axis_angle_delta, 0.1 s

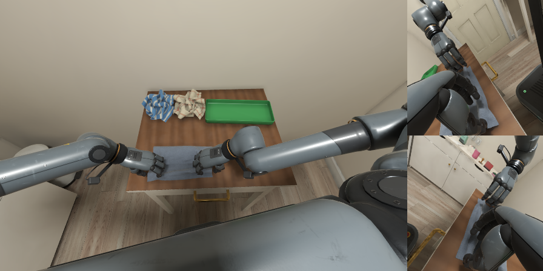R 341 -85 852, 2 4 -100, 22 97 4, 37, tips 17 20 123, 26 74 125, 6 74 124, -15 74 121. L 378 126 851, 0 -5 -100, 16 99 -5, 38, tips 17 -19 123, 26 -74 124, 6 -74 124, -15 -74 121. Base. Head -13 56. Camera 119 -16 1438, 54 -12 -83, -22 -98 0

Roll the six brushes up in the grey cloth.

right position: 0.0 0.8 -0.9; rotation: 0.43 -0.08 0.90 0.2; gripper: 3.7; thumb: 0.0 0.0 0.0; index: 0.0 -0.1 0.0; middle: 0.0 0.0 0.0; ring: 0.0 0.0 0.0
left position: -0.2 -0.5 -1.0; rotation: 0.98 -0.19 0.08 0.6; gripper: 3.8; thumb: 0.0 0.0 0.0; index: 0.0 0.0 0.0; middle: 0.0 0.0 0.0; ring: 0.0 0.0 0.0
base: 0.0 0.0 0.0
